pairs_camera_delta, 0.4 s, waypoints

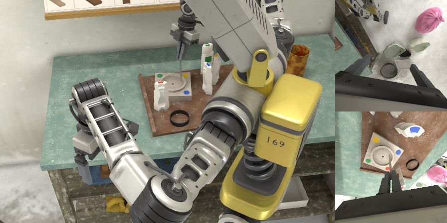R 52 -220 1686, -15 82 55, 68 49 -55, 6. L -153 117 1008, 2 72 70, -49 61 -62, 110. Base. Camera 1216, -2 -72 -70

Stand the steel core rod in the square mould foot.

R: position x=-32 y=+2 z=+24 rotation rx=-0.2 ry=-5.9 rz=-4.0 grip=+1 | L: position x=+0 y=+0 z=+0 | base forward=+0 left=+0 turn_left=+0.0
